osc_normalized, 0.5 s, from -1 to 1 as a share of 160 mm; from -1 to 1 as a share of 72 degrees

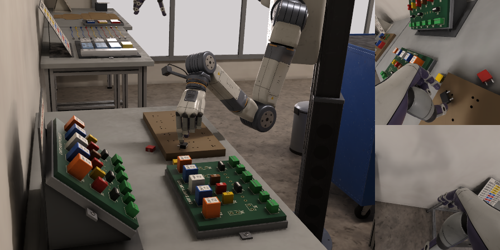R 614 -64 327, 0 0 -100, 100 0 0, 96, tips 15 -12 123, 21 106 124, 4 106 125, -13 107 122, -28 104 102. L 352 571 55, 0 0 -100, -11 -99 0, 18, tips 15 -24 125, 15 -70 125, 7 -43 73, -10 -41 65, -21 -39 59. Base. Camera 149 1815 554, 14 -93 -35, -99 -17 4

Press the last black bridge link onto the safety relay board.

[0.000, 0.000, 0.000, 0.000, 0.000, 0.000, -1.00, 0.000, 0.000, 0.000, 0.000, 0.000, 0.000, 0.000, 0.000, 0.000, 0.000, 0.000, 0.000, 0.000, 0.000, 0.000, -0.007, -0.004, 0.084, -0.016, -0.155, 0.000, 0.57, -0.001, 0.010, 0.000, -0.002, -0.011, -0.002, 0.000, 0.000, 0.000, 0.000, 0.000, 0.000, 0.000, 0.000, 0.000, 0.000, 0.000, 0.000]
